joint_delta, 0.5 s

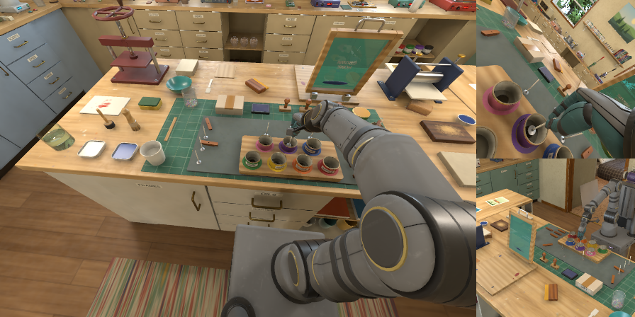R joints -9 -8 -11 123 13 25 -21, 469 13 112, 6 1 -100, 99 13 7, 0, tips 13 34 105, 14 47 106, 5 37 61. Torso joints 470. Base. Head 6 54. Camera 11 166 572, 58 6 -81, 10 -99 0

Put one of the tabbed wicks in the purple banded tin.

R493513492520524468474500t500502500i500499499m500500501 B500500500
